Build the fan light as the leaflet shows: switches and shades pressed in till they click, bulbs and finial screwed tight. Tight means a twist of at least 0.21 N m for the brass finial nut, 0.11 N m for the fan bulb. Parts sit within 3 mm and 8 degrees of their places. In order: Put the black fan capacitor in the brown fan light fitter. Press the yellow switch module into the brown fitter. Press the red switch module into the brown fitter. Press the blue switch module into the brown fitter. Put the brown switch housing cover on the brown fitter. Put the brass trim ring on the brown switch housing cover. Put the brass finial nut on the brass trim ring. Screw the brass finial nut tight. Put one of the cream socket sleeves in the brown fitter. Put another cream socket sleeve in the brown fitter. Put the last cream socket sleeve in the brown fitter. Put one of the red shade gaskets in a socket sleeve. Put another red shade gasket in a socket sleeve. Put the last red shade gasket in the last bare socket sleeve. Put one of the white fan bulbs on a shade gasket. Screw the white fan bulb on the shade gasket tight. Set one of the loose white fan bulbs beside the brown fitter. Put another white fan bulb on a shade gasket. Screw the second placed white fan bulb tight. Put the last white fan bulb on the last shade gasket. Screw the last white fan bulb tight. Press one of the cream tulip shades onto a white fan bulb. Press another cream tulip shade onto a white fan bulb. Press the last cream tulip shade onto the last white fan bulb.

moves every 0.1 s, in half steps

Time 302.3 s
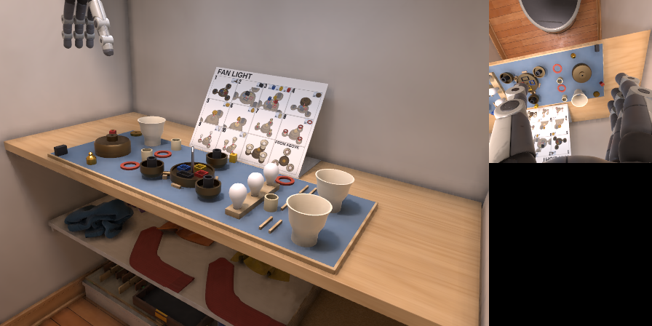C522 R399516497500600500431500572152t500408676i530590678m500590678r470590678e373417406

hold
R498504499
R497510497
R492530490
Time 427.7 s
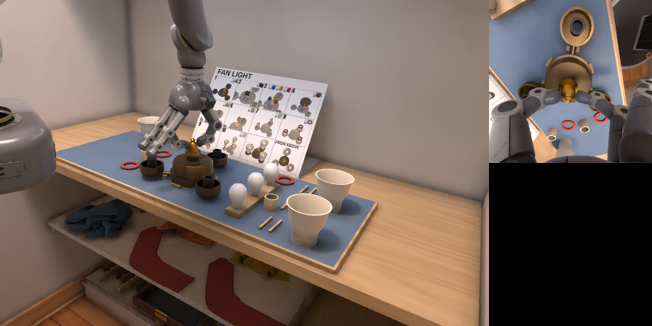C522 R467575475500600500416500446022t500472658i530621660m500517661r470621660e452436408

Rt500503499i500503497m500496498r500503497
R500500500500502500500t500504499i500501499m500496497r500501499
R501500503500520500500t500506499i500499500m500495497r500499500
R500500504500546500500
R500500504500572500500i500500499m500494498r500500499
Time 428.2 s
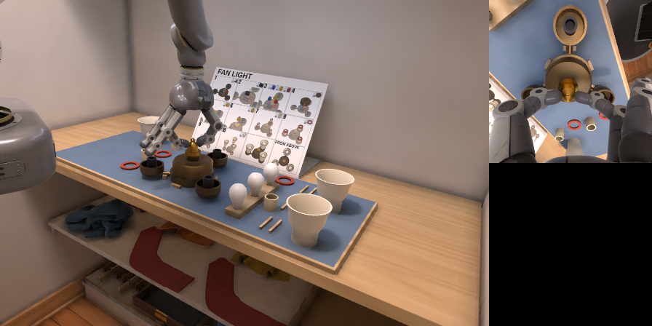C522 R467575476500600500408500461020t500474658i530616664m500517660r470616664e451435409

R502502505500594500500i500502499m500493497r500502498
R503502503500606500500t500505498i500502498m500492497r500502498
R501502503500608500500
R502500501500610500500i500499501m500489495r500502498
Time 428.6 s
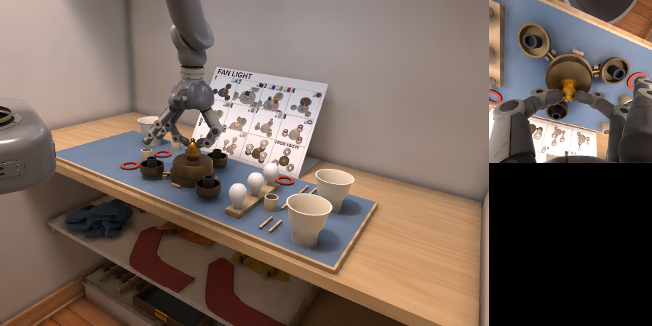C522 R467575477500600500407500537020t500475658i530616664m500518661r470612668e445434413

R500500500500610500500t500506497i500494504r500503498
R500502500500612500500t500507497i500493505m500488494r500503498
R502502501499612502500i500496503r500503498
R504502500499612502500t500509496i500495503m500487493r500500499
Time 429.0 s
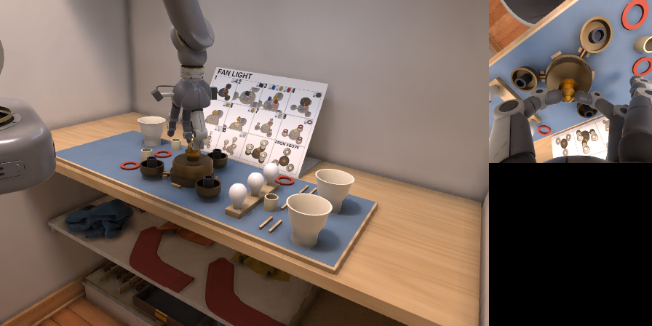C522 R467575477500600500469500595019t500475658i530611668m500517660r470613667e439432418

R503502499500612500500m500486493r500498501e463496527
R499502497500588500500t500509496r500498502
R498502499500540500500i500495503m500484492r500492505
Rt500510495i500494503m500483491
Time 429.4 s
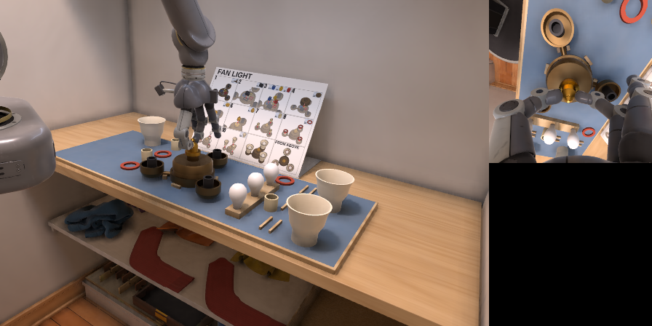C522 R467575477500600500529500596020t500475658i530606671m500518661r470610669e433432422

R501502498500500500500
Ri500495503r500495503
Ri500495502r500495502
R501502498498512499500t500512494i500497501m500480489r500498501
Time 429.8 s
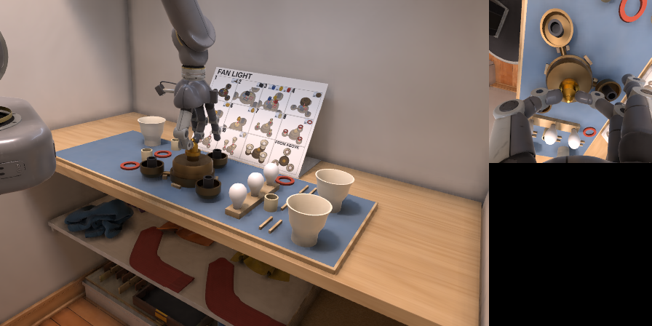C522 R467575477500600500530500595020t500475658i530599675m500518661r470601674e433432422

R501502498498534499500i500501499
R501502498500550500500t500513493i500505498m500479488r500502499
R501500498500554500500i500505498m500479488r500501499
R502500496500556500500t500513493m500478487
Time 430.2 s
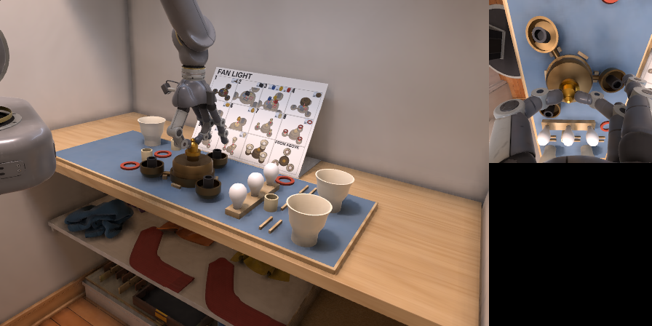C522 R468575477500600500560500580018t500475658i530601673m500517660r470602673e430432424

R500502496500556500500
R500502496500556500500t500514493m500476486
R499502497500556500500
R499502497500556500500t500515491i500499500m500474484r500499501
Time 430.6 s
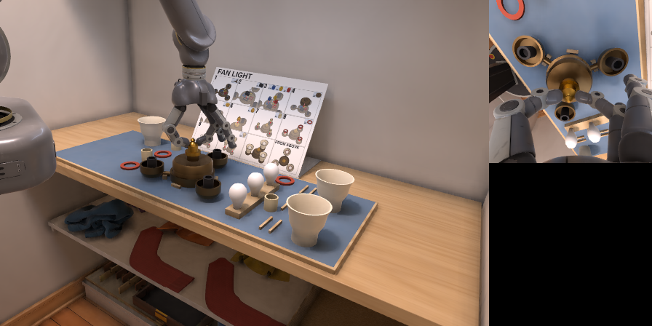C522 R468575477500600500588500548019t500475659i530602673m500518661r470602673e427432426

R500504496500556500500
R498504495499542502500t500516491i500498501m500474483r500498501
R496502498499520502500
Rt500517491i500497501m500473483r500497501
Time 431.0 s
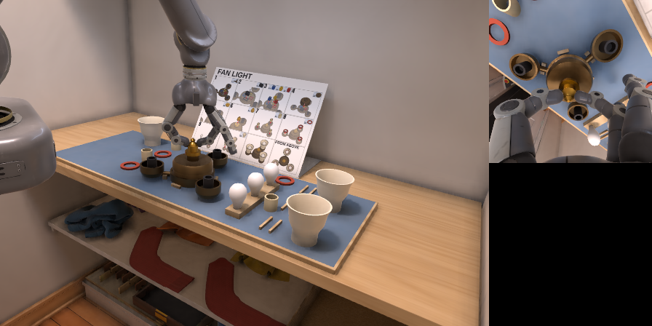C522 R468575477500600500598500519018t500476658i530601673m500517661r470600674e425432428

Ri500497501m500473482
Rt500517490m500472481r500498501
R496502498500504500500i500498501m500471481r500498501
R496502498500514500500
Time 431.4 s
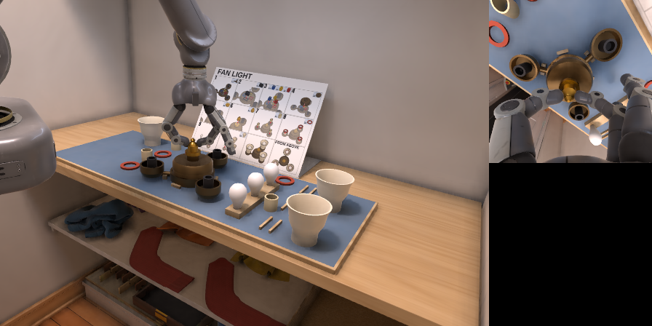C522 R468575477500600500599500515018t500476658i530597675m500517661r470597675e425432428

R496502498500518500500
R496502498500520500500t500518490i500498501m500470480r500498501
R496504498500516500500
R497504497
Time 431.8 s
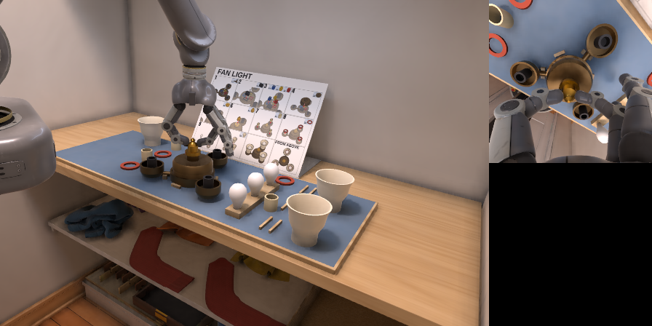C522 R468575477500600500600500504018t500476658i530595676m500517661r470596676e424432428

hold
hold
R500500500500500500500
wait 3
Rt500511494m500480489
Rt500502499m500496498
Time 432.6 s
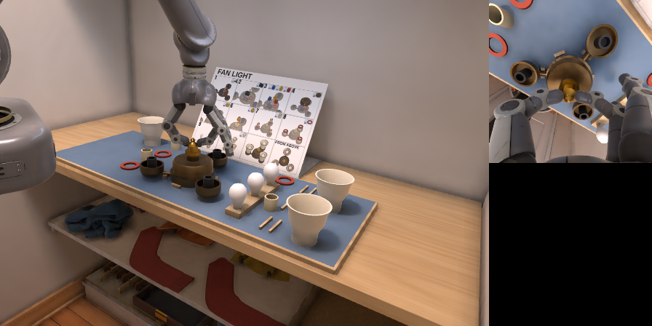C522 R468575477500600500600500505018t500476659i530595676m500517662r470595676e424432428

Rt500499500m500501500
Rt500497500m500503500
Rt500496500m500504500
Rt500493500i500505497m500509500r500505497
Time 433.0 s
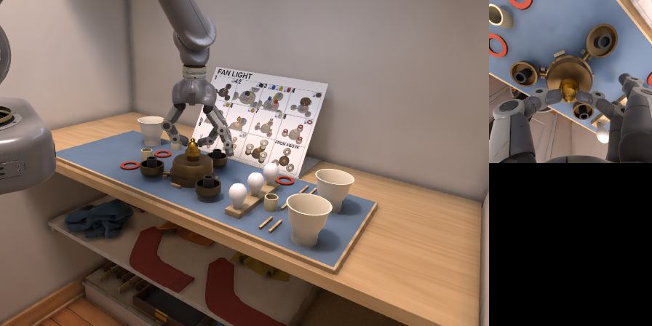C522 R468575477500600500600500504023t500473659i530595676m500520662r470595676e424432428

Rt500497500i500516491m500507499r500516491
Rt500500499i500517491m500504499r500517491
Ri500520487r500516490
Rt500502500i500515489r500514489
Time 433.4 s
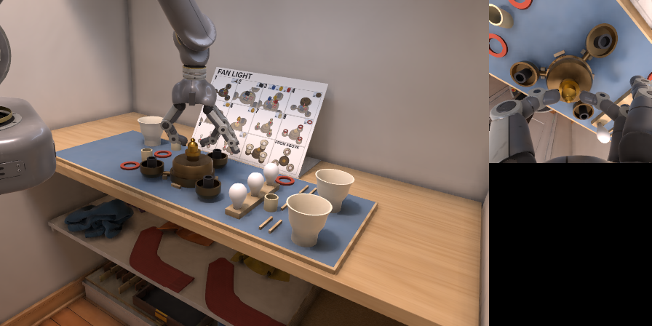C522 R468575477500600500600500504031t500471658i530613666m500526661r470613667e424432428

Ri500511492m500499499r500511491
Ri500506495
Rt500501500r500504497
Ri500501499
Rr500501499
R498498499t500495500m500506500
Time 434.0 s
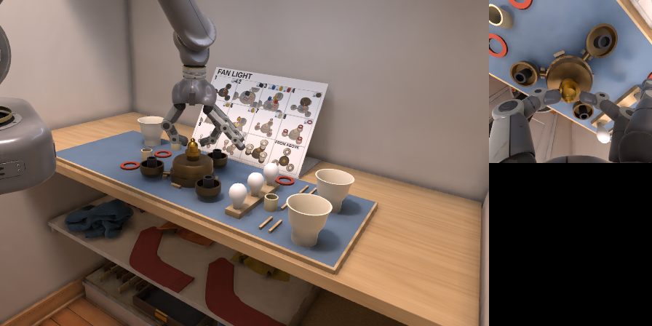C522 R468575477500600500600500504029t500473658i530624657m500525660r470624657e424432428

R499494497500502500500
R496484498
R491464505
R479454517500498500500
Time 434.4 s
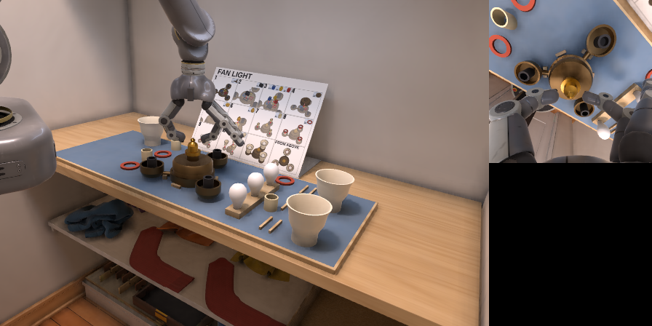C522 R467571477500600501600500503039t500468658i530624657m500531660r470624657e421430426

R453462536497494501500
R427488559497492501500
R404526579500490500500
R392556587500488500500
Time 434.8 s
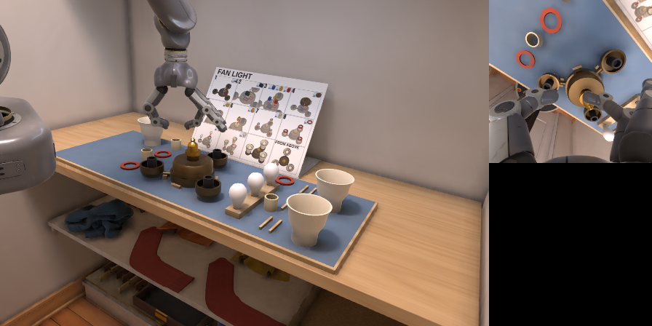C522 R452568489500600500600500509040t500468658i530624657m500531660r470625657e415430429

R391574584500488500500
R407580574500488500500
R432570552502492501500
R462552531502496501500
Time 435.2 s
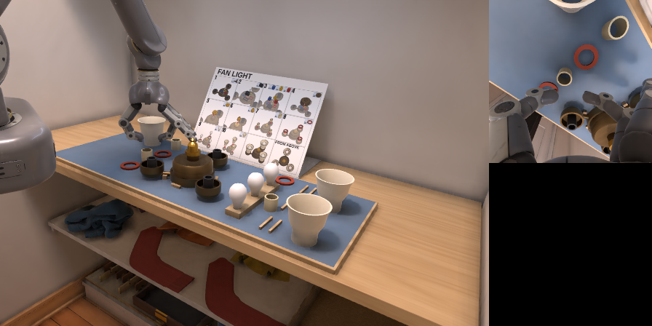C522 R431585505500600499599500517040t500468658i530624657m500531660r470625657e408441444

R483530512
R497514503
R500504500
hold
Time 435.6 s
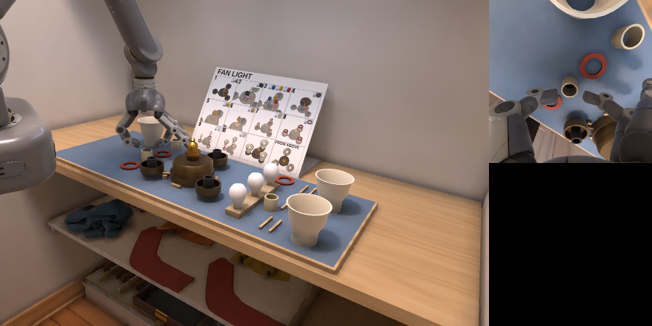C522 R429589507500600499598500518040t500468658i530624657m500531660r470625657e408444447

hold
R500510500
R501520498
R501524498
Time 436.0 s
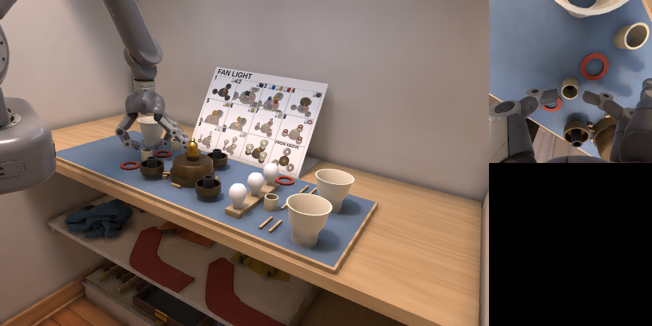C522 R429591506500600499598500518040t500468658i530624657m500531660r470625657e408445448

R500520500
R500512500
R500506500
hold
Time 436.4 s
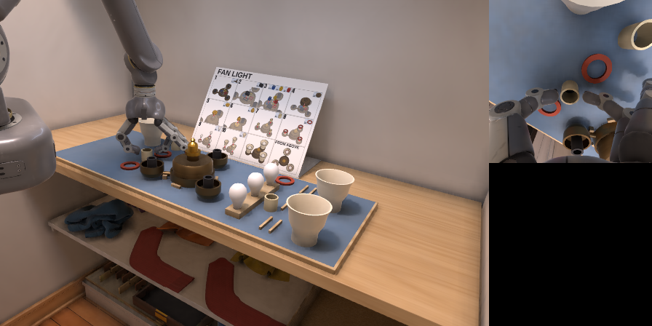C522 R429594507500600499598500518040t500468658i530624657m500531660r470625657e408447450

hold
hold
Rt500511500m500492500
Rt500515500m500488500
Rt500513500m500488500
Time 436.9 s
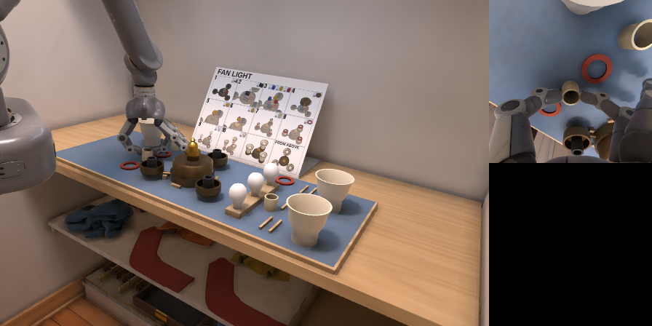C522 R429594507500600499598500518029t500474658i530624657m500526660r470625657e408447450

Rt500498499m500499499
R503502499t500498497i500498502m500495496r500497502
Rt500500497i500493506m500492495r500493506
R501498498500498500500t500503497r500492506
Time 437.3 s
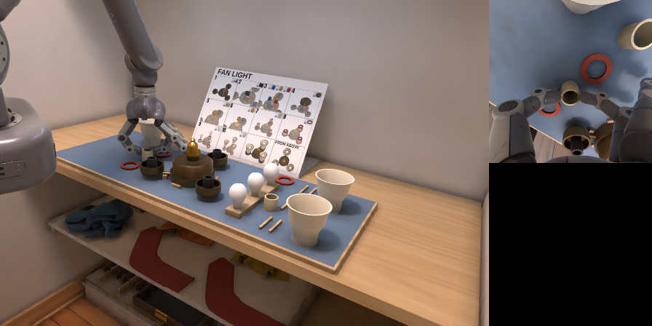C522 R429595506500600499598500518029t500473658i530622659m500525659r470622659e409447450

R501490494500494500500t500505498i500492506m500493498r500492506
R507472481501482498500i500492506r500492506
R513448462501464498500i500492506r500492505
R520430441501444498500i500492505r500492505
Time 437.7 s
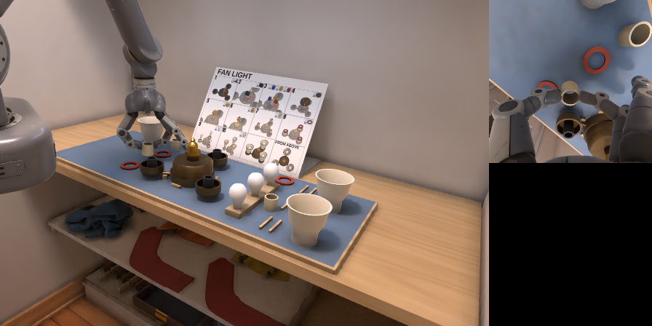C522 R431588502501600500595499533028t500473657i530612667m500525660r470612667e410441444

R529426423501426498500i500492505r500492505
R531444418501420498500i500492505m500493497r500493504
R530472421501422498500i500492505r500493504
R523496436501436498500i500493504r500493504
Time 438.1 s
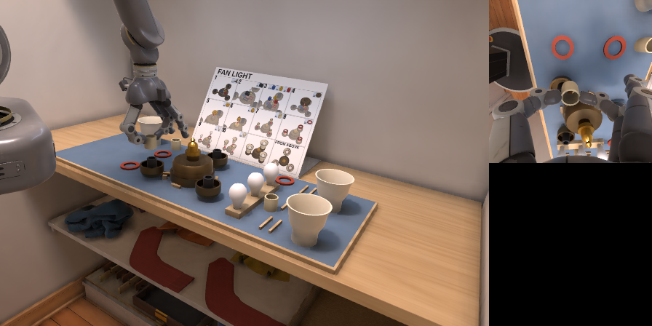C522 R438576483502600504555496583028t500473657i530602674m500525659r470602672e416429426

R516512457500458500500
R509516476500476500500r500494503
R504512491
R502506496498500499500
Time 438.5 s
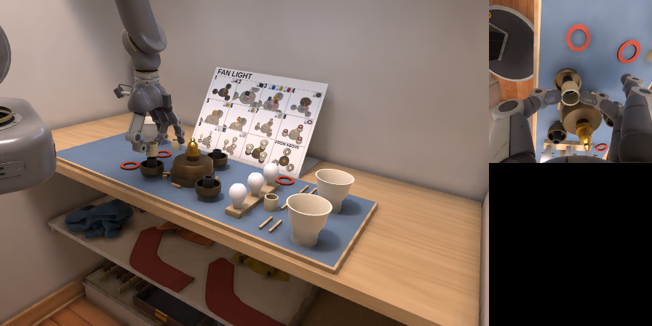C522 R440579479502600504541495591028t500473657i530599675m500525659r470596676e420428423

hold
hold
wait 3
R499502497
R499504493
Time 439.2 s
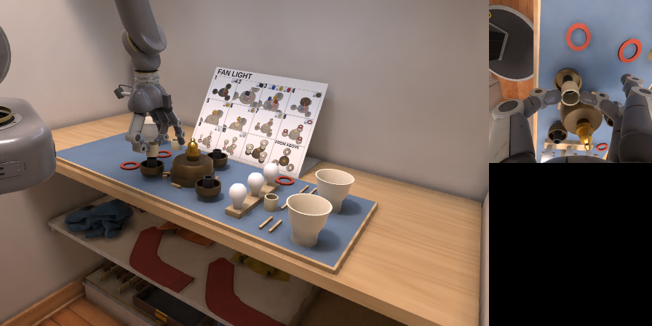C522 R440579478502600504542496591028t500473657i530599675m500525659r470595676e420428424

R499506493
R501508498
R500508500
R500510500
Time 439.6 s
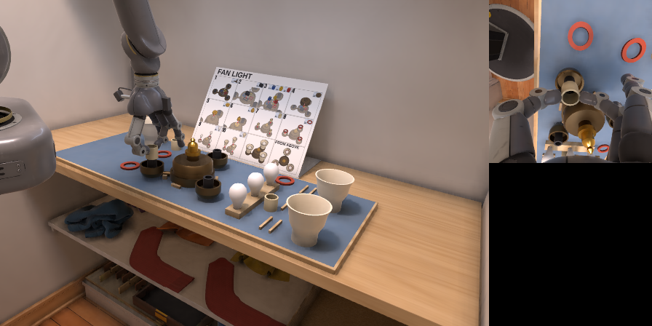C522 R440581478502600504542496591028t500473657i530599675m500525659r470595676e421429425

R500510500
R500510500
R500508500
R500508500
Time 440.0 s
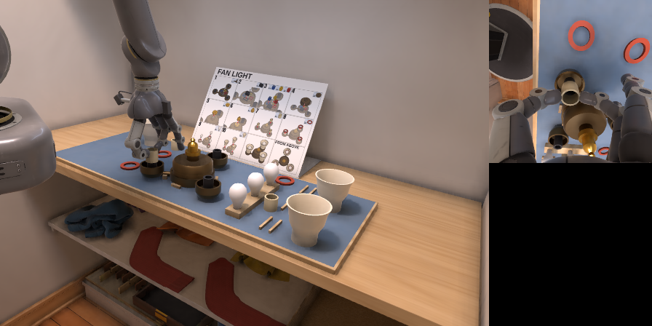C522 R440583477502600504542496591028t500473657i530599675m500525659r470595676e421430426

R500510500
R500510500
R500510500
R500510500
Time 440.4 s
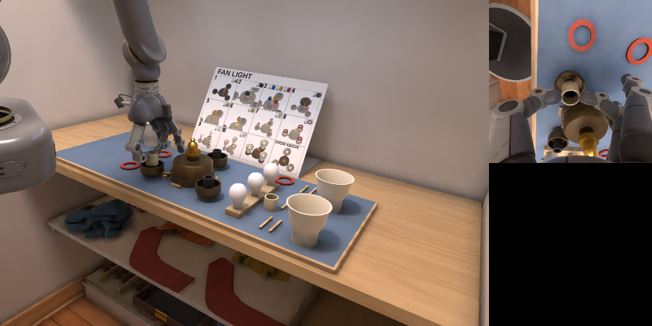C522 R440586478502600504542496591028t500473657i530599675m500525659r470595676e422431428

R500510500
R500510500
R501510498
R501510498
